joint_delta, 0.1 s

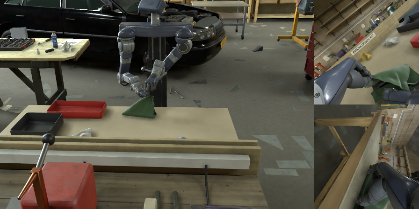R joints -29 -16 5 116 9 -40 -74, 432 -64 833, 77 -18 -62, 23 97 0, 53, tips 15 0 124, 15 93 125, 6 43 74, -10 40 66, -21 39 60. L joints 78 -41 -100 117 -30 -58 -16, 461 -28 956, 39 -11 -92, -88 24 -40, 0, tips 16 -45 124, 25 -48 125, 7 -51 126, -11 -43 56, -22 -42 51. Torso joints 563. Base. Camera 2278 143 1744, -90 -6 -43, -6 100 -1

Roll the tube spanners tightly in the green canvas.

R500500500500500500500499t500500500i500500500m500500500l500500500 L500500500500499500500501t501488496i497507497m499509496r500500500l501501500 B500500500
